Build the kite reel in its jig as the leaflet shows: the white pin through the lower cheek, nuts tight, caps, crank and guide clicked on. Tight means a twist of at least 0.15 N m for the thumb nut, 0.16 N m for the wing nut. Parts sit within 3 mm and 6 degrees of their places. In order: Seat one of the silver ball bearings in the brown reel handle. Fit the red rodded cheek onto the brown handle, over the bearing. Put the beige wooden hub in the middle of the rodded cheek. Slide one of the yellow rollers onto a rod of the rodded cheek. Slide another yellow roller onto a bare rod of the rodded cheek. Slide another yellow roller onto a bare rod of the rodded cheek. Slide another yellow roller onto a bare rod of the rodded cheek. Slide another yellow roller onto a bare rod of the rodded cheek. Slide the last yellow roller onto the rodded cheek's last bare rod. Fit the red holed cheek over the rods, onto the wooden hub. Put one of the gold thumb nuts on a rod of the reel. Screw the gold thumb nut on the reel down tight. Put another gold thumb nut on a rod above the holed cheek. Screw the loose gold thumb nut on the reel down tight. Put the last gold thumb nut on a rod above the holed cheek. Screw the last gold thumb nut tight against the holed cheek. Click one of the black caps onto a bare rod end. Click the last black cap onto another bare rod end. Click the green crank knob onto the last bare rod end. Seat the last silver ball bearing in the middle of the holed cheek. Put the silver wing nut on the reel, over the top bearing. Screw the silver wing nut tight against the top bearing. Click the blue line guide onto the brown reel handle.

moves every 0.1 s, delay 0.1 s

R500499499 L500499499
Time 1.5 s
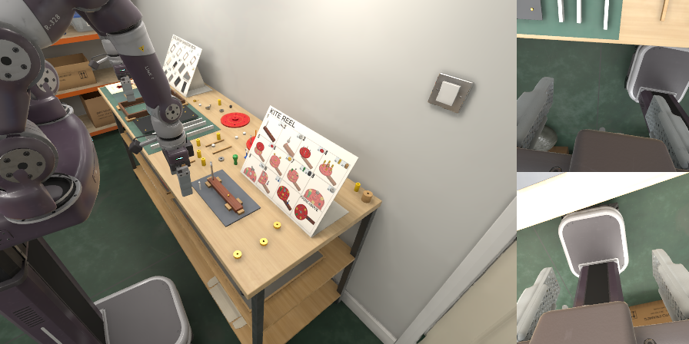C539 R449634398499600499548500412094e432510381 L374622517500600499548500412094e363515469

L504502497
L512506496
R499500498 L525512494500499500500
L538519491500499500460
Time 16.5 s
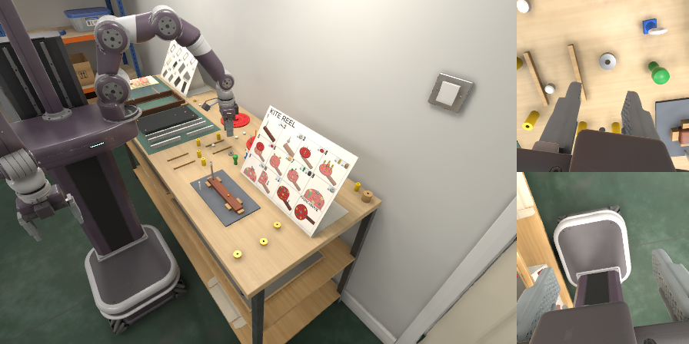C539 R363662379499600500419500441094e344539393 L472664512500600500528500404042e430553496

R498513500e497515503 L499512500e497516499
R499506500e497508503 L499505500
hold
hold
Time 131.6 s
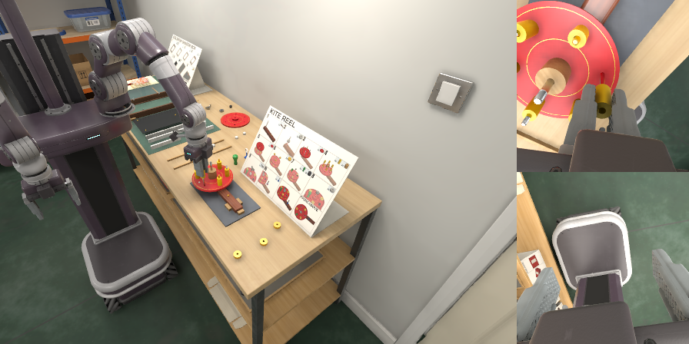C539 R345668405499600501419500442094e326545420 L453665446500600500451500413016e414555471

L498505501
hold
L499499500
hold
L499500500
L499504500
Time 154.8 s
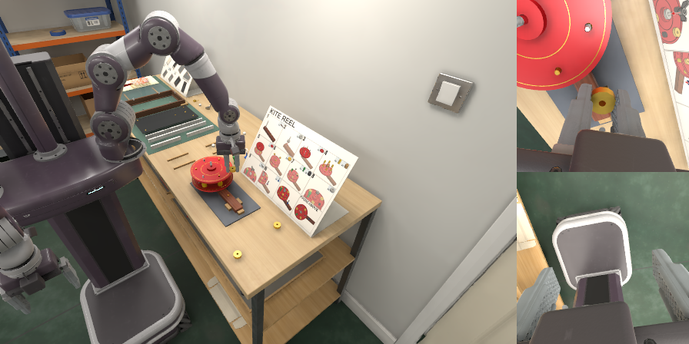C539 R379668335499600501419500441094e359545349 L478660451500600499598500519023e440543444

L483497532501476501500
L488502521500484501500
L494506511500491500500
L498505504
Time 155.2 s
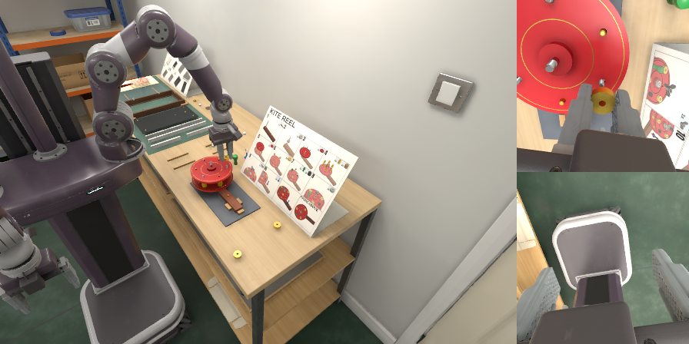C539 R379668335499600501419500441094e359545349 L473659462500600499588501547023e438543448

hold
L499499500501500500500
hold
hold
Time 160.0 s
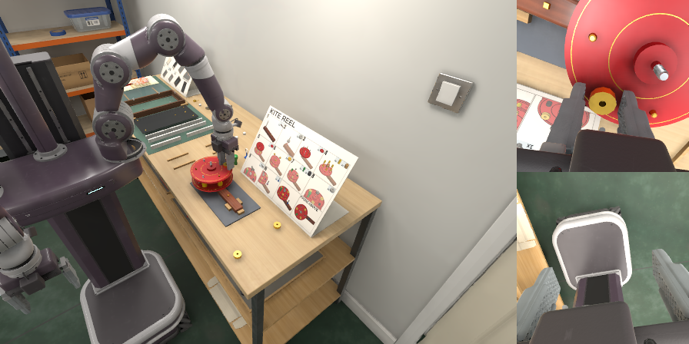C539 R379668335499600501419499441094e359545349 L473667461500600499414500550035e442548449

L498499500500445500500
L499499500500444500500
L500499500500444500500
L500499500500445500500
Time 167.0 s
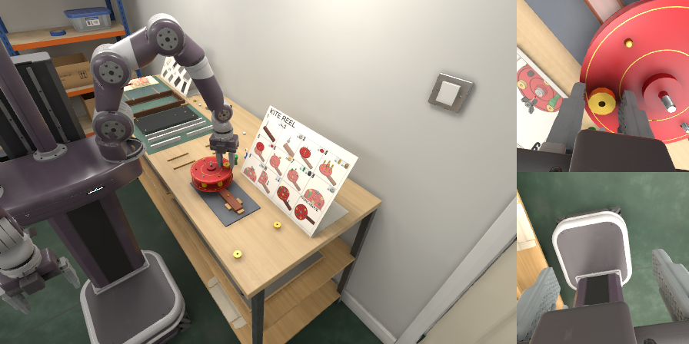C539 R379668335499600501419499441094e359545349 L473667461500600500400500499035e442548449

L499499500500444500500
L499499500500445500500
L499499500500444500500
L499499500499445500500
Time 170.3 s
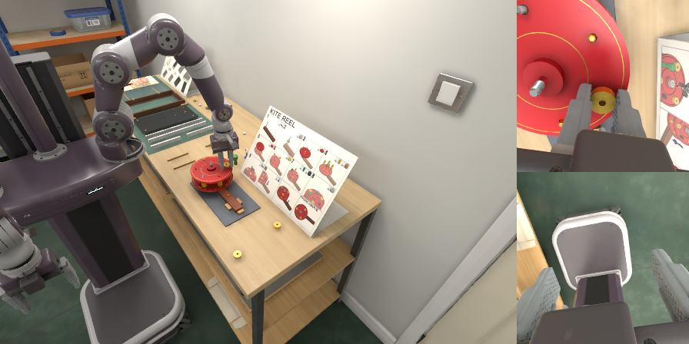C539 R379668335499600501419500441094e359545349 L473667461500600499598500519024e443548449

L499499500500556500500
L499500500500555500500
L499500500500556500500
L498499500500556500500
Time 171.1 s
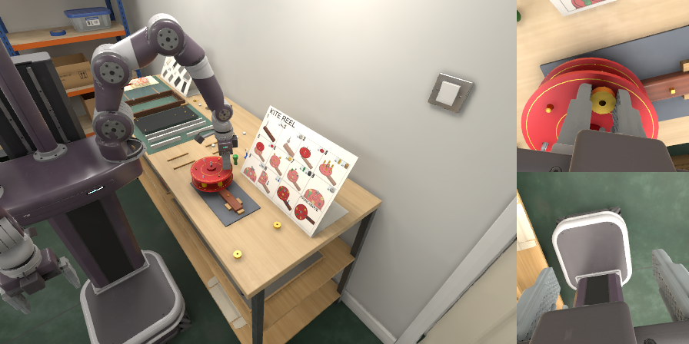C539 R379668335499600501419499441094e359545349 L473667461500600500507500400024e442548449

L499500500500555500500
L499500500500556500500
L499500500501556500500
L499500500501555499500
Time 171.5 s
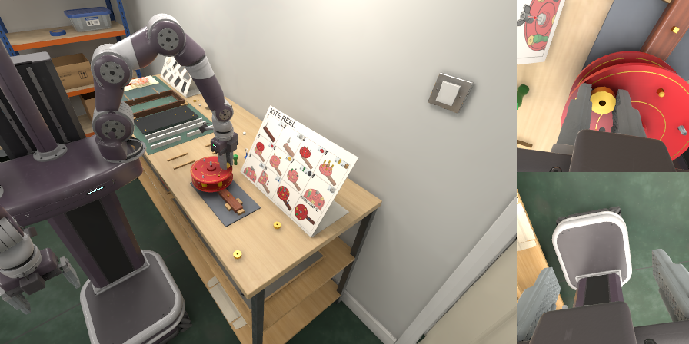C539 R379668335499600501419500441094e359545349 L473667461499600499430499429024e443548449

L499500500501556499500
L499500500500556499500
L499500500500556500500
L499500500500556500500
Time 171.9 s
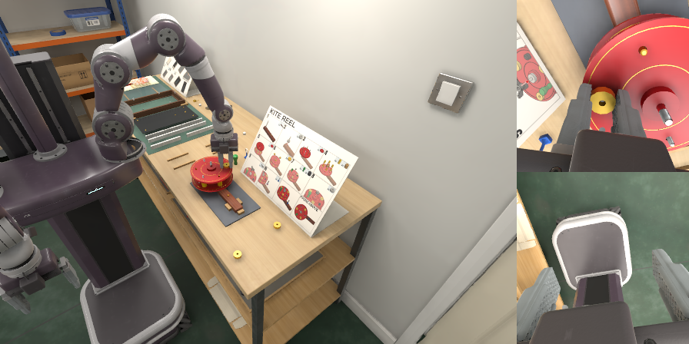C539 R379668335499600501419500441094e359545349 L473667461499600500401500516024e443548449

L499500500500556499500
L498499500500552499500
L498499500500532499500
hold
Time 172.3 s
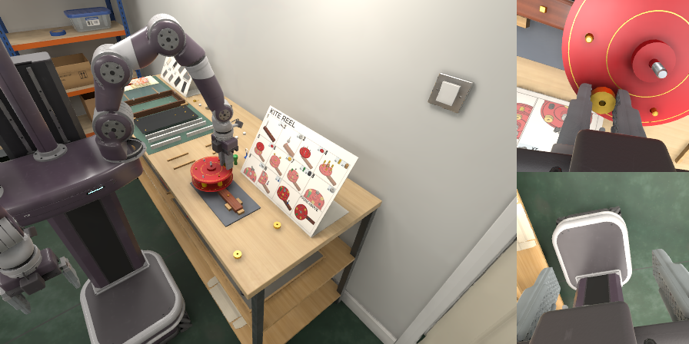C539 R379668335499600501419499441094e359545349 L473667461500600500437500577024e443548449

hold
hold
L499500500501500500515
L499500500501500500511
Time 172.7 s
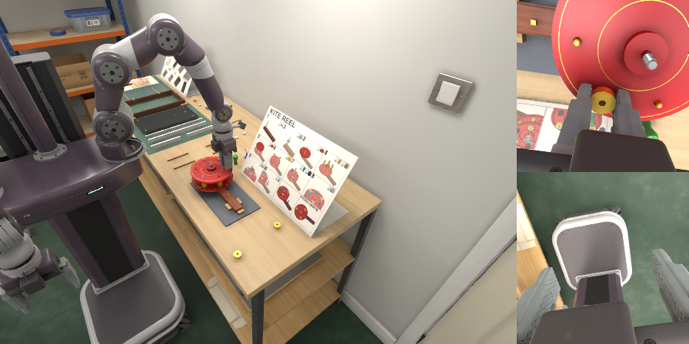C539 R379668335499600501419499441094e359545349 L473667461500600500444500583024e443548449

L499499500500500500500
hold
L499499500500487500500
L499499500500465500500
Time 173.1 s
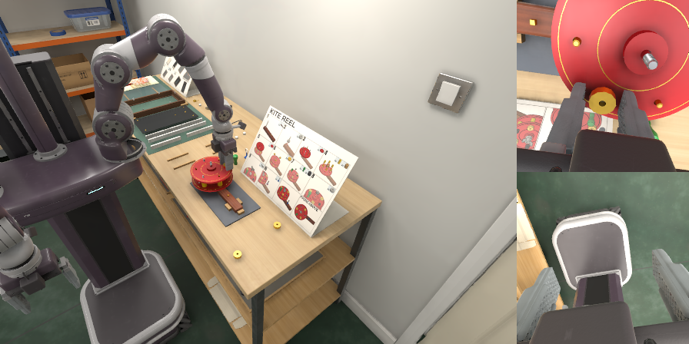C539 R379668335499600501419499441094e359545349 L473667461500600500444500583035e443548449

L499499500500450500500
L499499500500445500500
L499499499500444500500
L498499499500444500500
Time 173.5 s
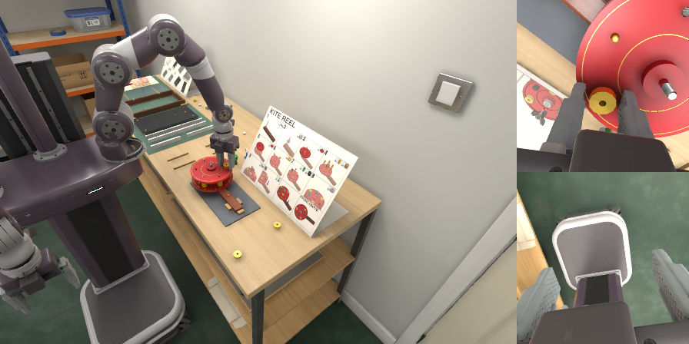C539 R379668335499600501419499441094e359545349 L473667461500600500402500521035e443548449

L498499500500445500500
L499499500500445500500
L499499500500445499500
L499499500500444499500
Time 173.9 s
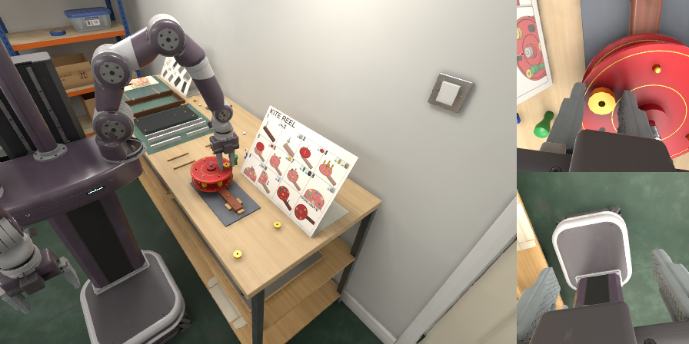C539 R379668335499600501419499441094e359545349 L473667461499600500419500441035e443548449

L499499500499444500500
L499499500499444500500
L499499500500445500500
L499499500500444500500
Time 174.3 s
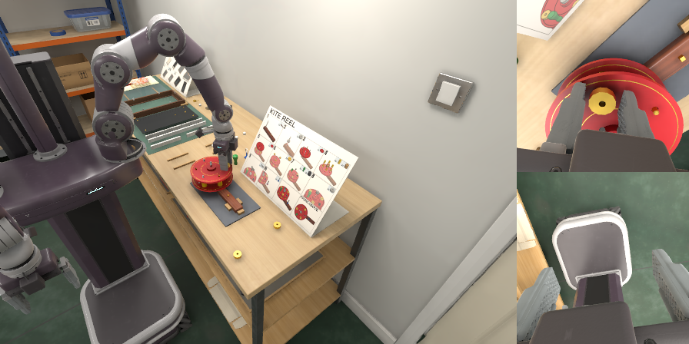C539 R379668335499600501419499441094e359545349 L473667461500600500481500402035e443548449

L499499500500444500500
L499499500500445500500
L499499499499445499500
L499499499499444499500
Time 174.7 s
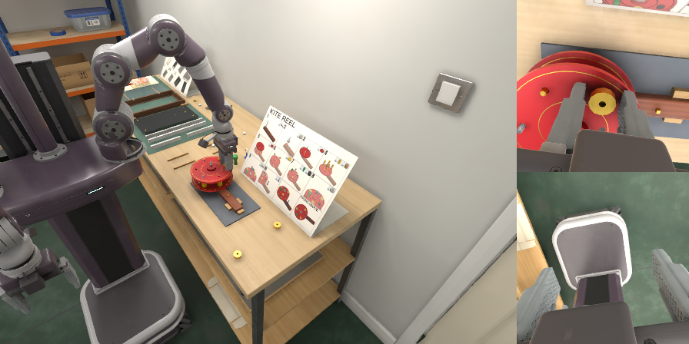C539 R379668335499600501419499441094e359545349 L473667461499600500569500427035e443548449

L498499500500445500500
L499499500500445500500
L499499500500444500500
L499499500500444500500
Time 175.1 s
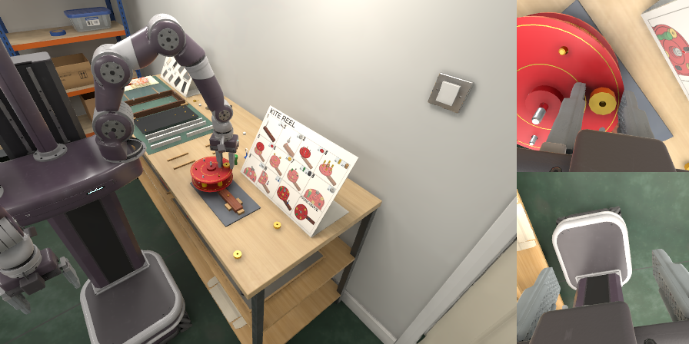C539 R379668335499600501419499441094e359545349 L473667461500600500600500503035e443548449

L499499500500444499500
L499499500500445499500
L498499500500445500500
L499499500500445500500
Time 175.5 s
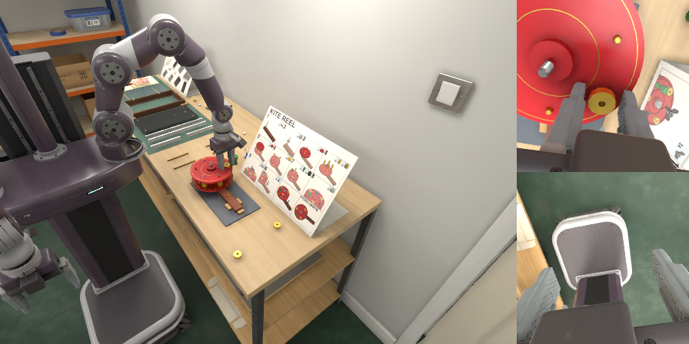C539 R379668335499600501419499441094e359545349 L473667461500600500571500570035e443548449

L499499500500457499465
L499499499500479499500
L499499499500495500500
hold
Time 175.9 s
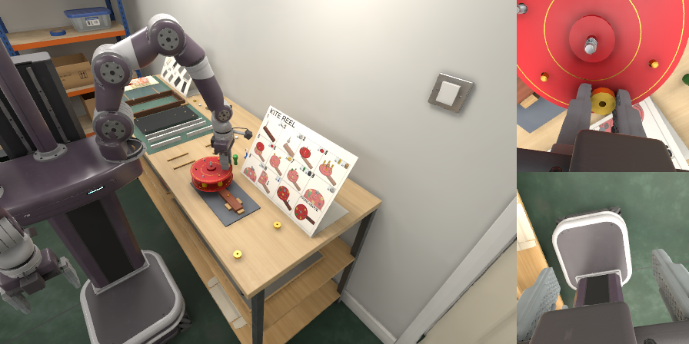C539 R379668335499600501419499441094e359545349 L473667461500600500519500598024e443548449

hold
hold
L499498500500524500500
L499499500500547500500
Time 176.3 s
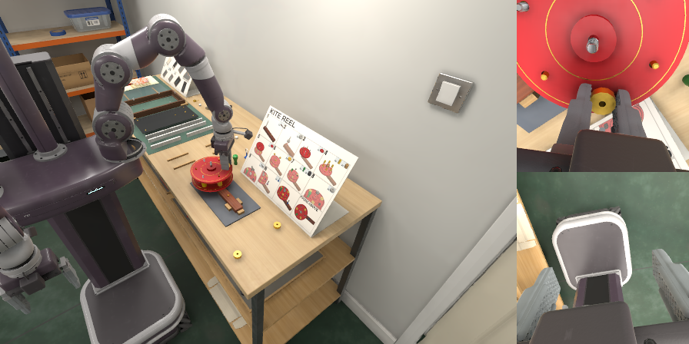C539 R379668335499600501419499441094e359545349 L473667461500600500524500597024e443548449

L499499500500555500500
L499499500500556500500
L499499500500556500500
L499499500500556500500
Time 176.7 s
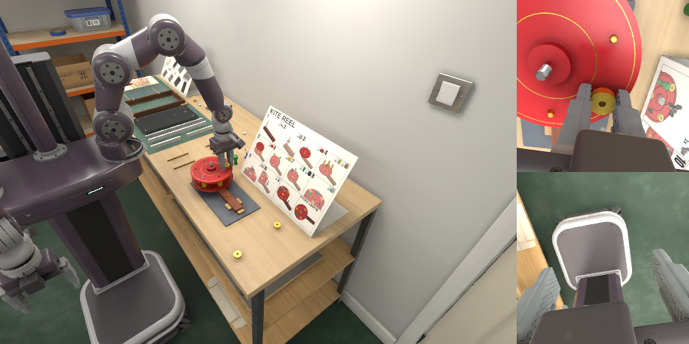C539 R379668335499600501419499441094e359545349 L473667461500600500588500548024e443548449

L499499500500556500500
L499499500501556500500
L499499500501556500500
L499499500500556500500
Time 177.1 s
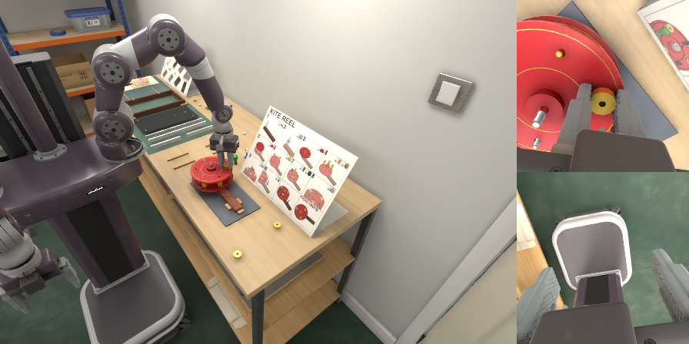C539 R379668335499600501419499441094e359545349 L473667461500600500594500466024e443548449

L499499500500555500500
L498499500501555500500
L498499500501556500500
L499499500501557500500
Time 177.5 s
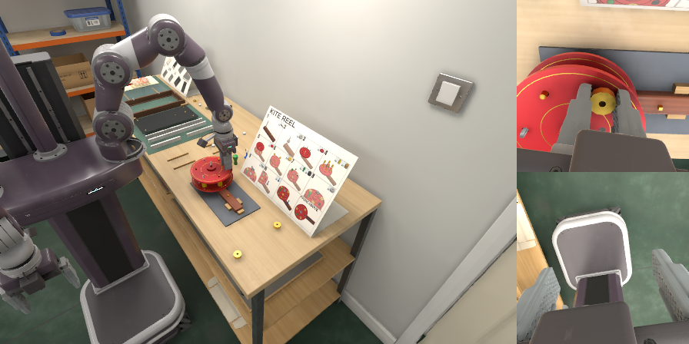C539 R379668335499600501419499441094e359545349 L473667461500600500527500404024e443548449

L499499501501556500500
L499499501501555500500
L499499500501555500500
L499499500500556500500
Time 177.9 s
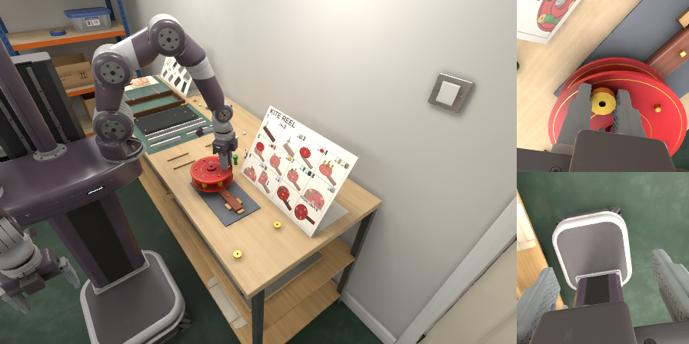C539 R379668335499600501419499441094e359545349 L473667461499600500446500416024e443548449

L499499500500557500500
L499499500501556499500
L499499500501555499500
L499499500500556499500
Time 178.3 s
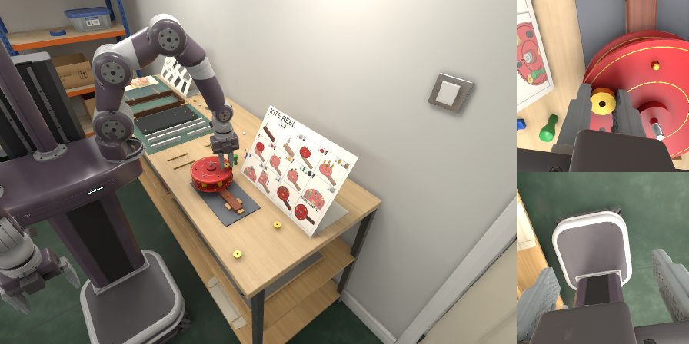C539 R379668335499600501419499441094e359545349 L473667461499600500403500475024e443548449

L499500500500556500500
L499500500500556500500
L499499500500556499500
L499499500500552499500
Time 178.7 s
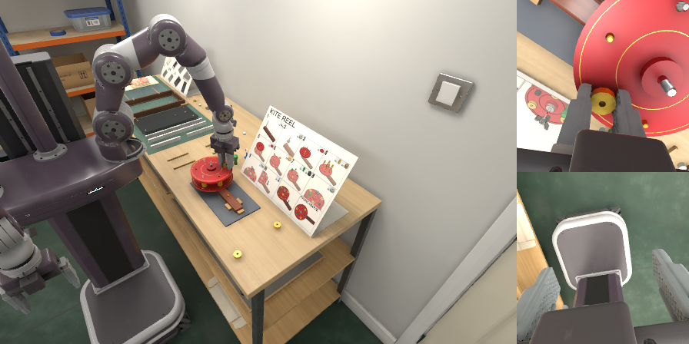C539 R379668335499600501419499441094e359545349 L473667461499600500424500565024e443548449

L499499500500532499500
L499499500500511500500
hold
hold
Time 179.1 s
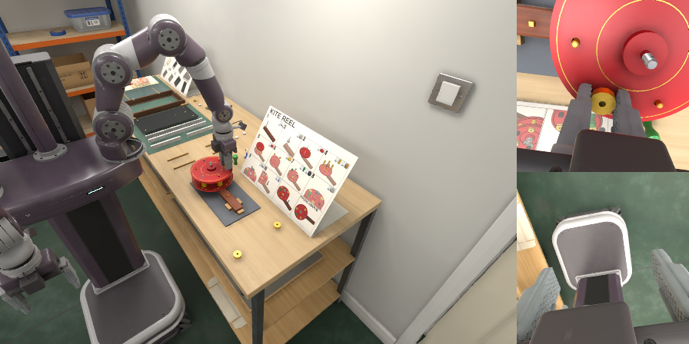C539 R379668335499600501419499441094e359545349 L473668461500600500446500584024e443548449

L499499500500500499514
L499499500500500499511
hold
hold
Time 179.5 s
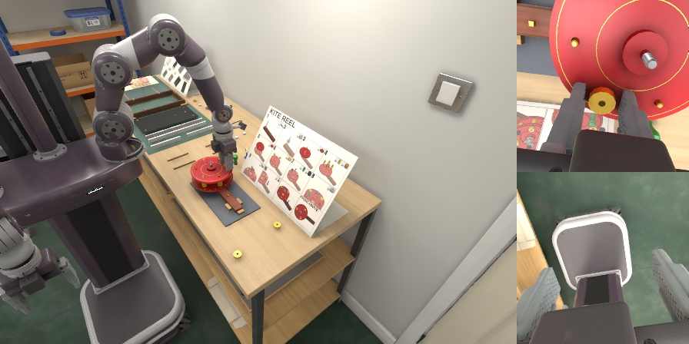C539 R379668335499600501419500441094e359545349 L473667461500600500446500584035e443548449

L498499500500496500500
L498499499500476500500
L499499499500456500500
L499499500500446500500
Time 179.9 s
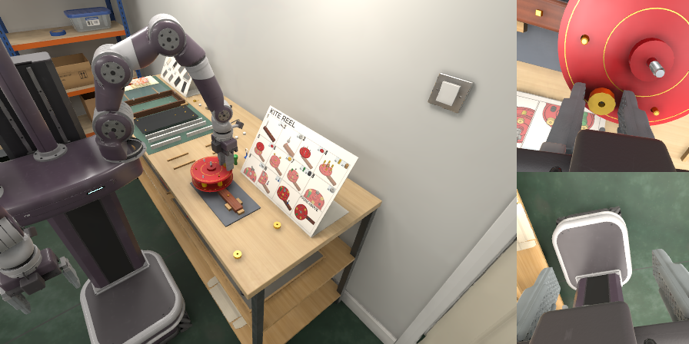C539 R379668335499600501419500441094e359545349 L473668461500600500420500560035e443548449

L499499500500445500500
L499499500500444500500
L499499500500444500500
L499499500500444500500
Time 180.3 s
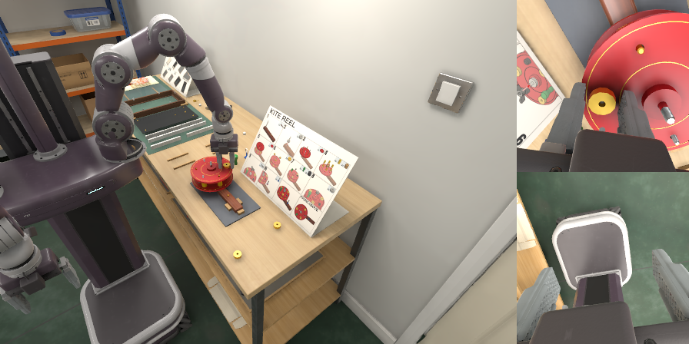C539 R379668335499600501419499441094e359545349 L473668461500600500402500480035e443548449

L499499500500445500500
L499499500500445499500
L499499500500444499500
L499499500499444500500
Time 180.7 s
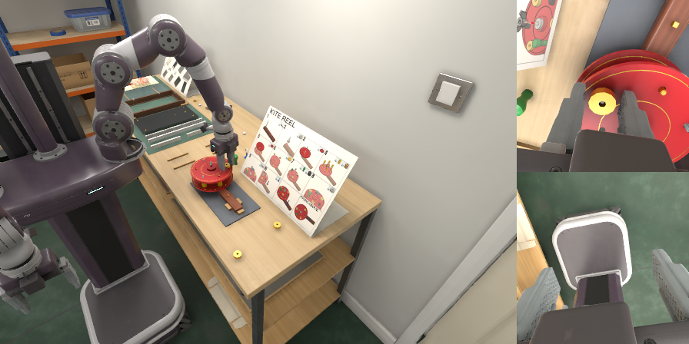C539 R379668335499600501419499441094e359545349 L473668461500600501441500420035e443548449

L499499500499444500500
L499499500500445500500
L499499500500445500500
L499499499500444500500
